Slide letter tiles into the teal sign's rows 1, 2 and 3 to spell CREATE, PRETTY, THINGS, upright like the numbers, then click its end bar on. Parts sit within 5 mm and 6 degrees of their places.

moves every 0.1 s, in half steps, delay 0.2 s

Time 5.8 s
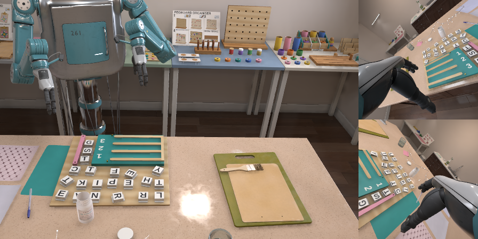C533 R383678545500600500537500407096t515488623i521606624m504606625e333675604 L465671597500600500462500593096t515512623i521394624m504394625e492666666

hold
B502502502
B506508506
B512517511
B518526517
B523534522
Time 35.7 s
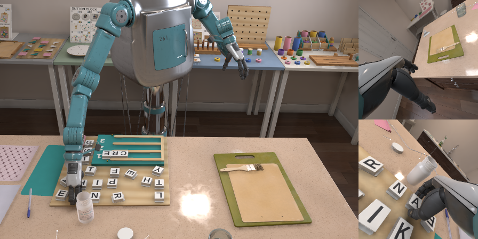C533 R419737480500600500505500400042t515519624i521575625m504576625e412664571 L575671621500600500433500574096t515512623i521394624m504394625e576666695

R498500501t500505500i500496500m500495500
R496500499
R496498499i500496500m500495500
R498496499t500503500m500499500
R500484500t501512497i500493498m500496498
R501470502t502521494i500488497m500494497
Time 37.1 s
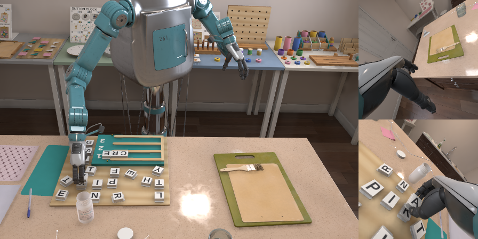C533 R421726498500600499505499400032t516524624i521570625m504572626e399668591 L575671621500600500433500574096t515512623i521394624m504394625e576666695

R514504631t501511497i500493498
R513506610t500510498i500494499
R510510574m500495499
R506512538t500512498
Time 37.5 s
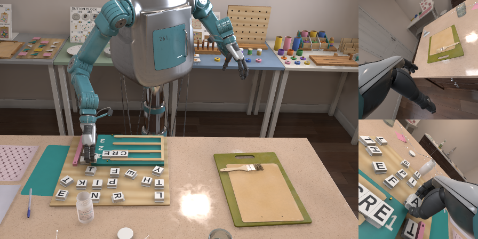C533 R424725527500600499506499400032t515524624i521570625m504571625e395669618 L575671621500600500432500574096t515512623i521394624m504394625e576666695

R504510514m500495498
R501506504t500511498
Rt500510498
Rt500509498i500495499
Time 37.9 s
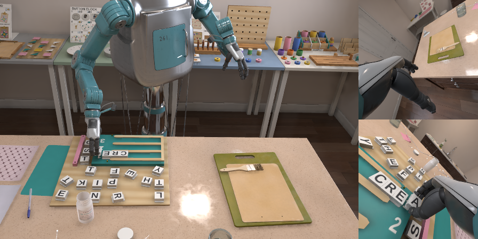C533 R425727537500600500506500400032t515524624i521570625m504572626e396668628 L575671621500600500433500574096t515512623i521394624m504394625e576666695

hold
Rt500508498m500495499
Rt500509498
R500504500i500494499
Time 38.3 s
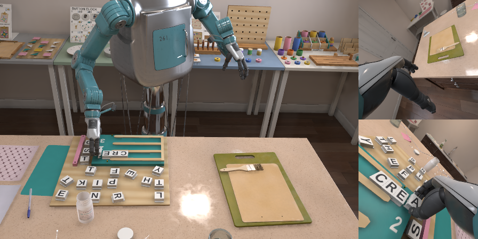C533 R425728538500600500506500400032t515523624i521570625m504571625e396668628 L575671621500600500433500574096t515512623i521394624m504394625e576666695

R500510500t500510498
R500518500
R498524501
R502522501
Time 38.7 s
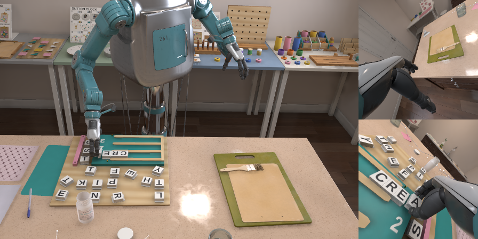C533 R425730537500600500506500400032t515523624i521570625m504571626e397669628 L575671621500600500433500574096t515512623i521394624m504394625e576666695

R511514501
R525504502
R542502501e517512495
R544502501e510510491
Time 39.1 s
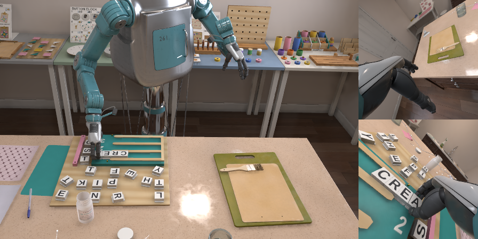C533 R426732538500600500506500400032t515523624i521570625m504571626e398670628 L574670621500600500433500574096t515512623i521394624m504394625e576666695

R532502502t501509499i499495499e502504491
R517502502e498500494
hold
R502502501t500508498m501496499
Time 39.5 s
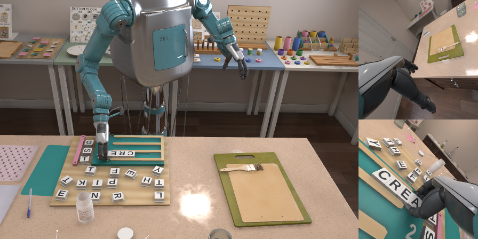C533 R434732538500600500506500400032t515523624i521570625m504571626e401672627 L575671621500600500432500574096t515512623i521394624m504394625e576666695

Rt500507498i500496499
Rt500506499i500497499m501497499
Rt500507499
Rt500506499
R502502499t500502500i500499500m500499500
R504502499t500499500i500501500m500501500
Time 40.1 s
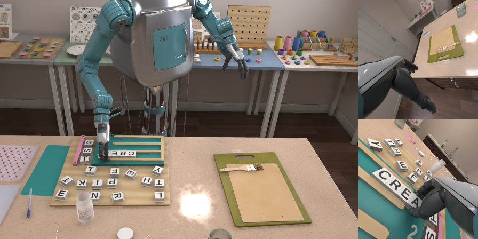C533 R434733538500600500506500400033t515523624i520570625m504571625e401672626 L575671621500600500433500574096t515512623i521394624m504394625e576666695

R506502500t500499500
R508500500t500498500i500502500m500503500
R506492500t500498500i500502500m500503500
R502484499t500496500i500505500m500505500
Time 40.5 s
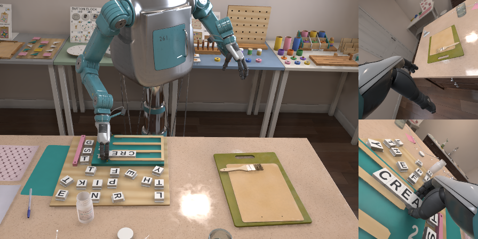C533 R435733538500600500506500400036t515521624i520571625m504572625e401672626 L574671621500600500433500574096t515512623i521394624m504394625e576666695

R503470495
R513462488m500502500
R540470473i501501500
R569488455
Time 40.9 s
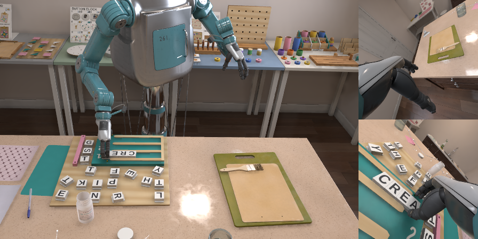C533 R437727537500600500506500400044t515517624i520576625m504577625e401672625 L574670621500600500432500574096t515512623i521394624m504394625e576666695

R593496438
R607498430
R613498426
R613500426
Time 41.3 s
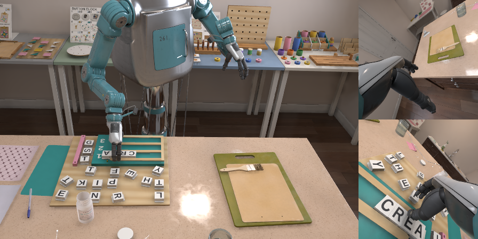C533 R452725527500600500506500400045t515517624i521577625m504577625e410677616 L575671621500600500432500574096t515512623i521394624m504394625e576666695

R612500424
R611502427e592492417
R602510433499500498500e571480417
R586518444e559474428
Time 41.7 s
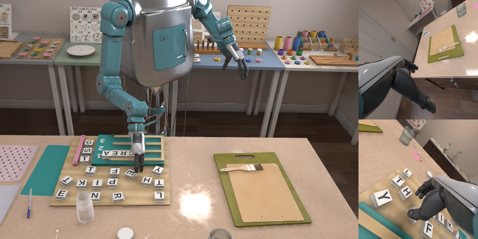C533 R476726512500600501506501400045t515517624i521577625m504577625e430681598 L575671621500600500432500574096t515512623i521394624m504394625e576666695

R556522462
R530522480
R511516493
R504510499
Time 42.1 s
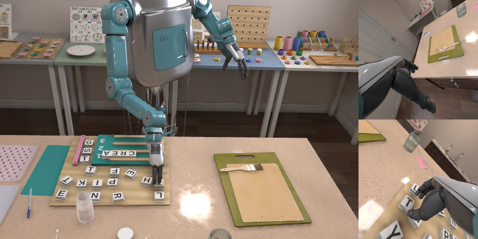C533 R492730501500600501506501400045t515517624i521577625m504577625e445676582 L575671621500600500433500574096t515512623i521394624m504394625e576666695

hold
hold
hold
hold
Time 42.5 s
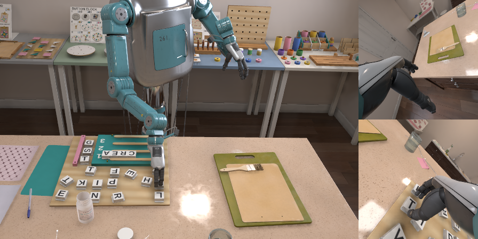C533 R493731501500600500506500400045t515517624i521577625m504577625e446676582 L575671621500600500433500574096t515512623i521394624m504394625e576666695

hold
R498500501
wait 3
R500514500t500502500i500499500m500499500
R499526498t501506500i500497500m500498500
R502528499t500502500i500499500m500499500
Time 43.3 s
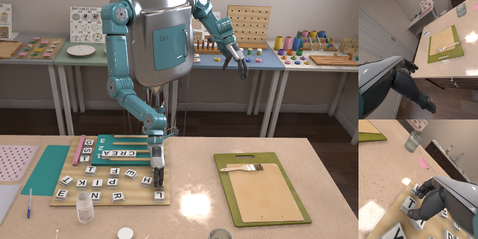C533 R492731501500600500506500400045t515517624i521577625m504577625e446676582 L575671621500600500433500574096t515512623i521394624m504394625e576666695

R500522500t500499500m500499500
Rt500498500
R500504500
hold
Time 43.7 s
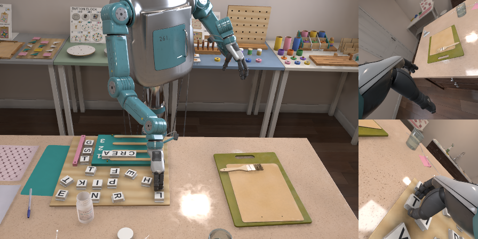C533 R492737501500600500506500400041t515519625i521575625m504576625e447675582 L575671621500600500433500574096t515512623i521394624m504394625e576666695

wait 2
R498500501t500505500i500496500m500495500
R496500499
Ri500495500m500495500
R498496501t500505499i500498500m500499500
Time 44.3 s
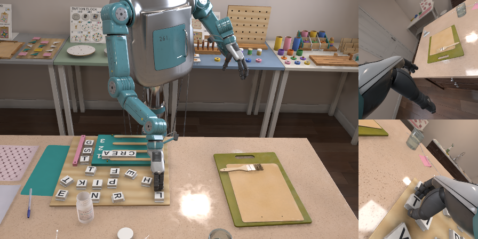C533 R492737501500600500506500400040t515520625i521575625m504574625e447675582 L575671621500600500433500574096t515512623i521394624m504394625e576666695

R500484500t501514496i499492498m500496498
R498470501t502522494i499487497m500493498
R493456504t501518495i500489497m500493498
R484452510t501517496i500488497m500493498
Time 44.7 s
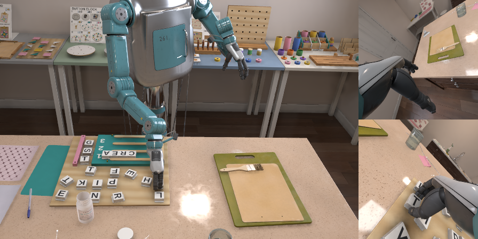C533 R492735501501600500506500400031t515525624i521571625m504571625e446676583 L575671621500600500433500574096t515512623i521394624m504394625e576666695

R459462524t501516496i500489497
R431478537t501515497i499490498m500494498
R408492550t501514497i500491498
R395498557t501513497i500492499m500495499
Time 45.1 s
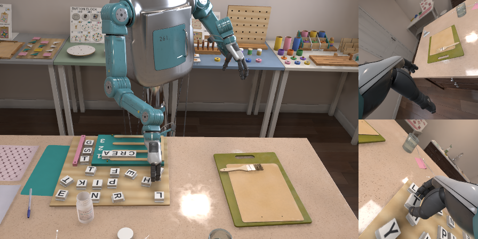C533 R488727503501600500506500400031t515525624i521570625m504571625e441677585 L575671621500600500433500574096t515512623i521394624m504394625e576666695

R390502561t501512498i500493499
R392502560t501511498m500496499e400490566
R390502561t500510498i499494499e402480568
R390500561t500508498i500495499m500497499e410472572
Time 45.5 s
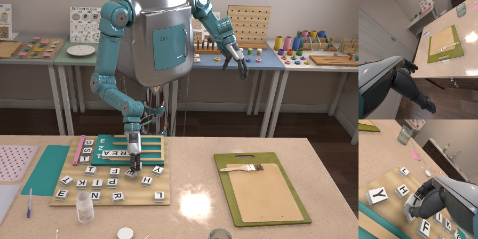C533 R467725515501600500506500400031t515524624i521571625m504571625e422679598 L574671621500600500433500574096t515512623i521394624m504394625e576666695

R390500561t500507498i500496499e416464572
R394502560t500506499i500497499e422456571
R402504553i500496499e434454563
R419504545t500509498i500495499e448456553
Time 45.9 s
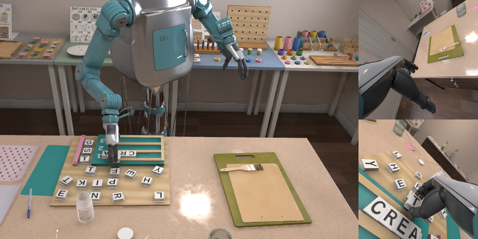C533 R443725527501600500506500400032t515524624i521571625m504571625e402674613 L574671621500600500433500574096t515512623i521394624m504394625e576666695

R446506529t501511498i500494499m500496499e468470535
R471510516e486486518
R489510507t501511498i500493499e498498507
Re501500502
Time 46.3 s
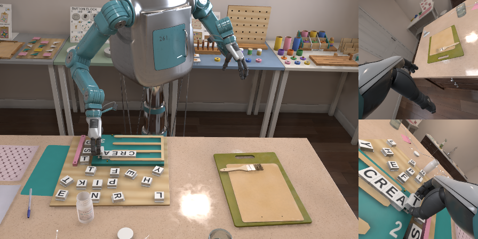C533 R426726537501600500506500400032t515524624i521571625m504571625e390665625 L574670621500600500433500574096t515512623i521394624m504394625e576666695

R500502500
Rt500509498i499494499
Ri499495499
Rt500508499
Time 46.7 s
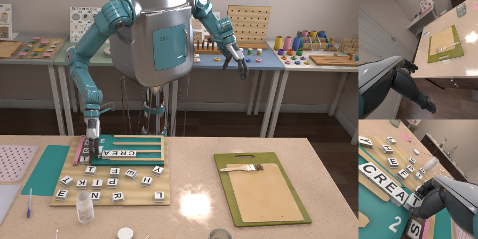C533 R425727538500600500506500400032t515524624i521570625m504571625e390665625 L575670621500600500433500574096t515512623i521394624m504394625e576666695

Rm500497499
R500504500t500507499i500496499
R498510499
R496518499500502500500t500506498i500497499
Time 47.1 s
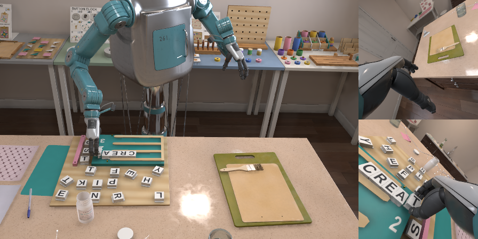C533 R425727538500600500506500400032t515524625i521570625m504571625e390665625 L575671621500600500433500574096t515512623i521394624m504394625e576666695

R496524501t500506499
R501522502
R506512500t501510498i500495499
R516504500t501512497i500493499m500496499
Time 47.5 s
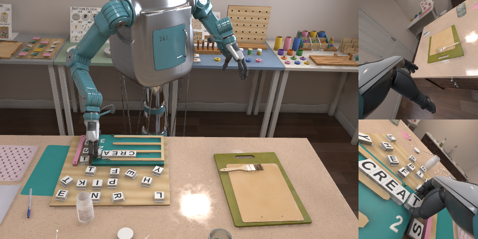C533 R424731537501600500505500400032t515523624i521571625m504570625e392666625 L575671621500600500433500574096t515512623i521394624m504394625e576666695

R527502501i500494499
R533502501
R538502502
R533502501
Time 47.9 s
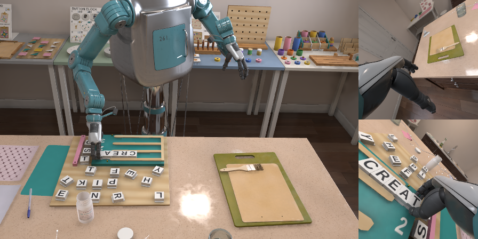C533 R427732537500600500505500400031t515524624i521570625m504570625e394667625 L574671621500600500433500574096t515512623i521394624m504394625e576666695

R523502502500500500500
R513502501
R504502501
hold
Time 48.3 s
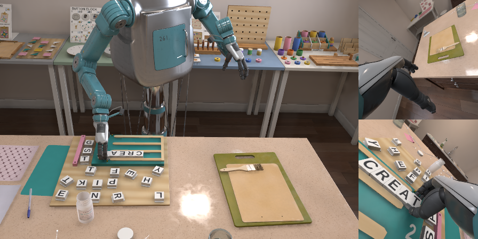C533 R434732538500600500505500400031t515524624i521570625m504570625e398670625 L575671621500600500432500574096t515512623i521394624m504394625e576666695

hold
R502502501t500509498i500495499m501497499
R504502501t500503500i500498500m500499500
R506502500t500499500i500501500m500501500
R506500500t500499500
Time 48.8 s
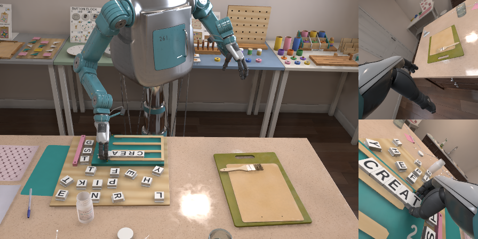C533 R434732538500600500505500400032t515524624i521570625m504570625e399671625 L574671621500600500433500574096t515512623i521394624m504394625e576666695

R504494501t500498500i500502500m500503500
R502484499500498500500t500498500i500503500m500503500
R503470495500494500500t500495500i500505500m500505500
R510464489500488500500i500503500
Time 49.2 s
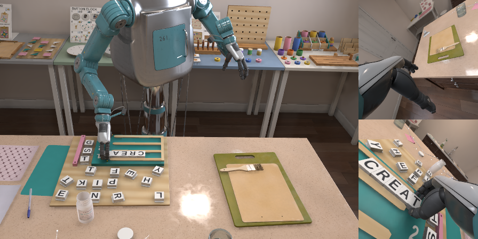C533 R436732538500600500505500400035t515522624i521572625m504572625e400671626 L575671621500600500432500574096t515512623i521394624m504394625e576666695

R526472474500470500500i500502500
R543488461500452500500
R558498447500434500500
R567500441500424500500
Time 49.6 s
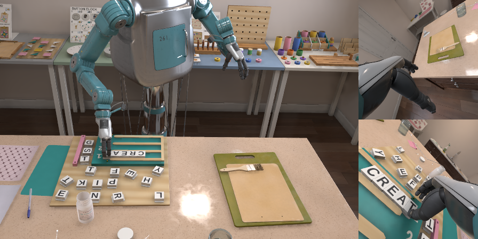C533 R438726536500600500516500401044t515517624i521576625m504577625e395669620 L575671621500600500433500574096t515512623i521394624m504394625e576666695

R568502438502420499500
R568504438502422499500
R559510441499430498500
R547516450499442498500
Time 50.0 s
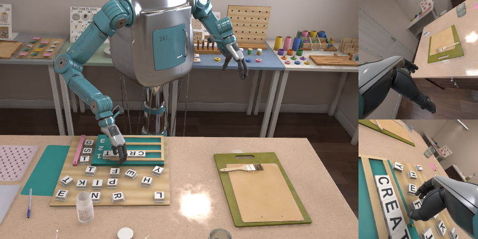C533 R454726523499600501569501427045t515517624i521577625m504577625e389656584 L574670621500600500432500574096t515512623i521394624m504394625e576666695

R530518465499462498500
R518518483499478498500
R509516495
R504510499
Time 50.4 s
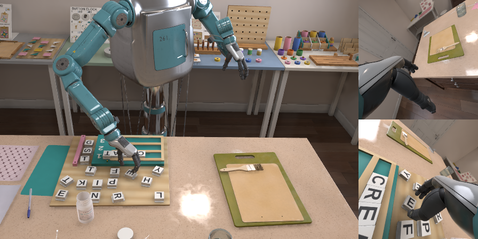C533 R462730514500600500590500456045t515517624i521577625m504577625e397654571 L575671621500600500433500574096t515512623i521394624m504394625e576666695

hold
hold
hold
R501512502t501503500i500499500
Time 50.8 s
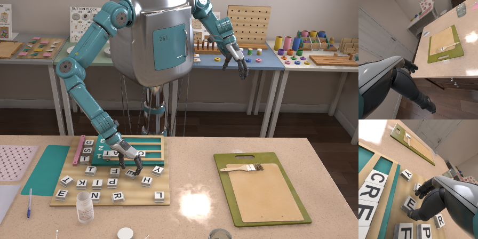C533 R463731513500600500591500458045t515517624i521577625m504577625e398655571 L575671621500600500433500574096t515512623i521394624m504394625e576666695

R502526501t501507500i500496500m500498500
R502528501t500502500i500499500m501500500
R500522500t500499500m500499500
R499512498i500501500
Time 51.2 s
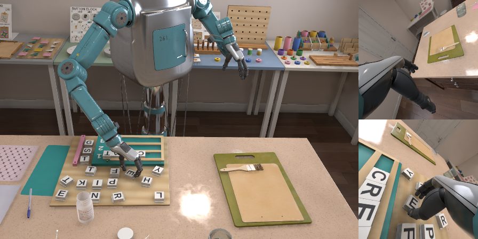C533 R463735514500600500591500458039t515521624i521574625m504576625e400657572 L575671621500600500432500574096t515512623i521394624m504394625e576666695

hold
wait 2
R499500498t500505500i500495500m500496500
R497500497
Ri500495500m500496500
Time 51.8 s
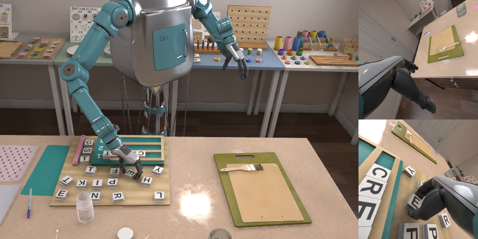C533 R463737513500600500591500458042t515519624i521575625m504576625e401658572 L575671621500600500433500574096t515512623i521394624m504394625e576666695

R499496498t500504499m500499500
R500482500t501515497i500491498m500496499
R498468501t502524493i500485496m501493498
R495456503500506500500t502522494
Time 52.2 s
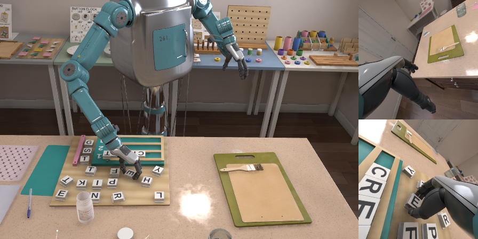C533 R463737513500600500591500458034t515522624i521571626m504572625e401658572 L575671621500600500433500574096t515512623i521394624m504394625e576666695

R486452510500512500500t502520495m500492498
R464464526500530500500t502517496i499487497m500493498
R442480540500548500500t502515496i499489497m500494498e437484558
R428492555501564498500t501513497i499491498m500496499e444516602
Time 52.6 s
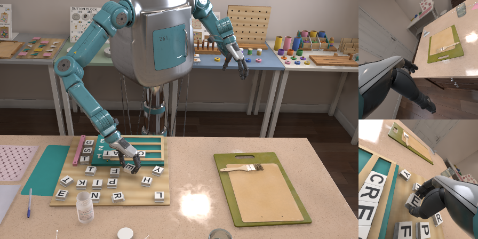C533 R461727514500600500588500452031t515525624i522570625m504571625e392650573 L575671621500600500433500574096t515512623i521394624m504394625e576666695

R414498558501574498500t501511497i499492498e463544638
R406500558500580500500t501510498i500493498m500497499
R404502559501580502500t501509498
R411504555501572502500t501510498
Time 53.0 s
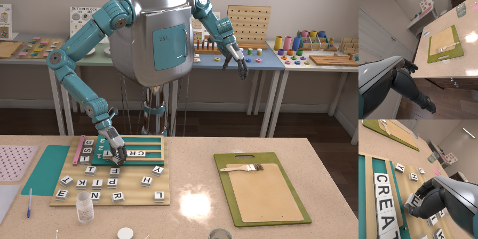C533 R447725524501600500562499422031t515524624i521570625m504571625e384654591 L574671621500600500433500574096t515512623i521394624m504394625e576666695

R426506549501560502500t501512498i499492499
R451510534501540502500t501513497m500496499
R476514519501522502500i499491498
R491512506501510502500t501512497
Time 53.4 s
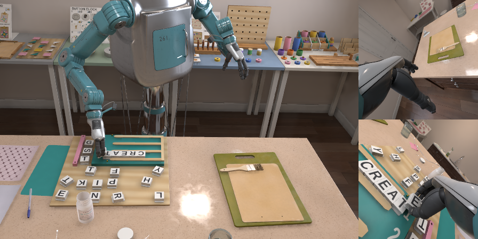C533 R428726536501600500512500401031t515524624i521570625m504571625e388663623 L575671621500600500433500574096t515512623i521394624m504394625e576666695

Rt501510498i500492498m500497499
R500502500
Ri500493499
Rm500497500
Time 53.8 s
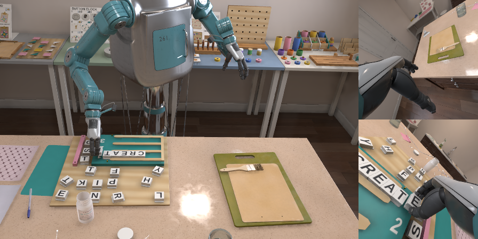C533 R426727537500600500505500400031t515524624i521570625m504571625e390664624 L575671621500600500433500574096t515512623i521394624m504394625e576666695

hold
Rt500510498
R500504500t500509498i500494498m500498499
R498510501t500508499
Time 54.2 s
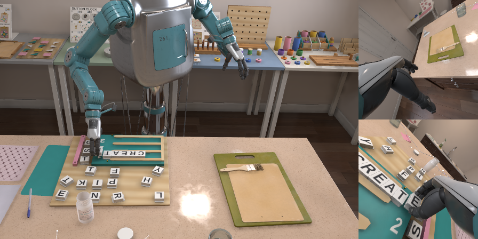C533 R426727537500600500505500400032t515524624i521570626m504571625e390665624 L575671621500600500433500574096t515512623i521394624m504394625e576666695

R498518501t501507499i500495499
R499524502t501508498i500494499
R503524503500502500500t501510498i500493499
R509514502
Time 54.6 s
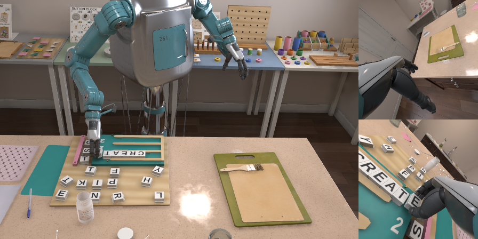C533 R425729537500600500505500400032t515523624i521570625m504571625e391665624 L575671621500600500433500574096t515512623i521394624m504394625e576666695

R523504500t501511498m500497499
R540502502
R542502501
R532502502
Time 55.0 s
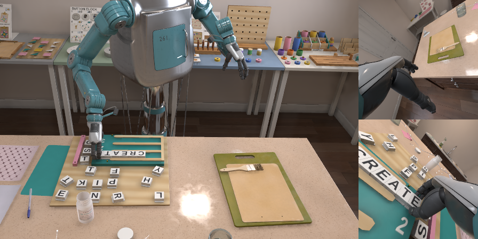C533 R428732538500600500504500400032t515524624i521570625m504571625e393667625 L574670621500600500433500574096t515512623i521394624m504394625e576666695

R517502502
hold
Rt501510498
hold
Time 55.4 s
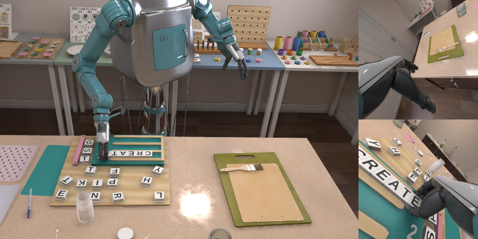C533 R434732538500600499504499400032t515524624i521570625m504571625e398670625 L575671621500600500433500574096t515512623i521394624m504394625e576666695

hold
R504502501t501507499i500495499m500498500
R506502500t500502500i500499500m500499500
R506502500t500499500i500501500m500501500
Rt500499500i500502500m500502500
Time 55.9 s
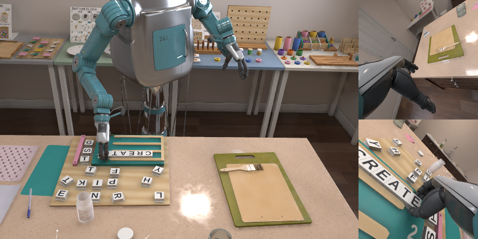C533 R435732538500600499504499400032t515523624i521570625m504571625e398671625 L574671621500600500433500574096t515512623i521394624m504394625e576666695

R490502501t500498500i500502500m500503500
R475502498t500498500i500502500m500503500
R458502497t500495500i500505500m500506501
R454500500m500504501
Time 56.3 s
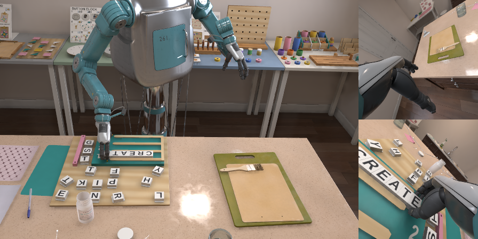C533 R435733538500600500505500400036t515522624i521572626m504572624e398670625 L575671621500600500432500574096t515512623i521394624m504394625e576666695

R468500511m500502501
R488500524
R497498534
R499498535
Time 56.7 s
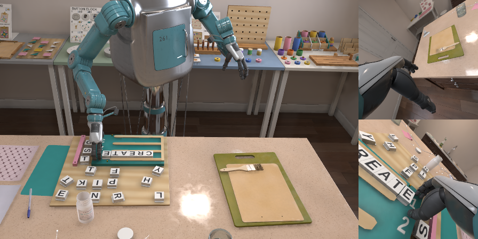C533 R427733539500600500505500400045t515517624i521577626m504577625e393667626 L574670621500600500433500574096t515512623i521394624m504394625e576666695

R506500523
R513502509
R525500502
R535500501
